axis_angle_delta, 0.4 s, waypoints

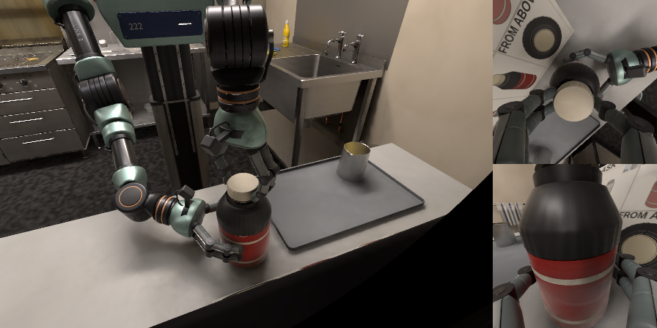R 651 71 61, 50 86 -13, 87 -50 0, 97, tips 0 -58 146, 12 55 147, -12 55 147. L 652 75 182, 1 1 -100, -78 -63 -1, 49, tips 0 33 145, 12 -34 146, -12 -33 146. Base. Camera 975 -17 462, -78 24 -58, 31 95 -1

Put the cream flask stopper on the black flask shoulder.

right position: 0.0 0.0 -0.1; rotation: -0.95 -0.29 0.06 0.1; gripper: 8.1; thumb: 0.0 3.5 -0.2; index: 0.0 -2.8 -0.1; middle: 0.0 -2.9 -0.1
left position: -0.1 0.2 -0.3; rotation: 0.00 0.00 -1.00 51.2; gripper: 3.4; thumb: 0.0 -3.1 -1.2; index: 0.0 2.7 -0.7; middle: 0.0 2.7 -0.8
base: 0.0 0.0 0.0
